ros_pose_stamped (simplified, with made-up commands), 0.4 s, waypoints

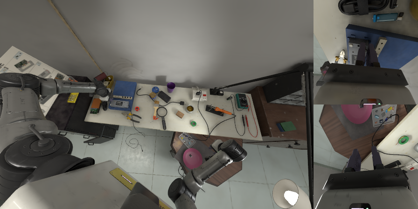R 384 -277 169, 0 0 -100, 34 94 0, 30. L 312 545 92, -1 0 -100, 90 44 -1, 8. Base. Head 32 68. Camera 208 30 867, 32 20 -93, 53 -85 0
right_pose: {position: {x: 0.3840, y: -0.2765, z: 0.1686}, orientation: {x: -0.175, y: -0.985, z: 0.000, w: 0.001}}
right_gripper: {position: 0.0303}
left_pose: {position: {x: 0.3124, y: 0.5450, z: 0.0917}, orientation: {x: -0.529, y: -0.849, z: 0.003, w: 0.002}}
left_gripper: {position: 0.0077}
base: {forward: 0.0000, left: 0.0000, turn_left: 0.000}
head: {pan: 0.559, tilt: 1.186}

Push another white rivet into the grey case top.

right_pose: {position: {x: 0.3839, y: -0.2765, z: 0.1686}, orientation: {x: -0.175, y: -0.985, z: 0.000, w: 0.001}}
left_pose: {position: {x: 0.3123, y: 0.5449, z: 0.0728}, orientation: {x: -0.529, y: -0.849, z: 0.002, w: 0.001}}
left_gripper: {position: 0.0000}
head: {pan: 0.556, tilt: 1.185}
